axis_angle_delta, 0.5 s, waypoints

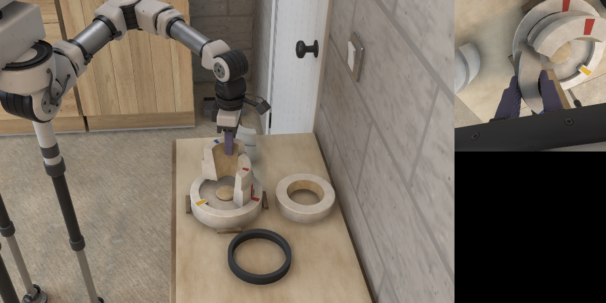R 649 178 154, 1 -5 -100, 14 -99 5, 25. Base. Camera 955 -824 971, -23 75 -62, 96 30 0

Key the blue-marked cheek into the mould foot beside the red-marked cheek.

position: 0.2 -0.2 -0.3; rotation: -0.84 0.54 -0.11 0.4; gripper: 0.0
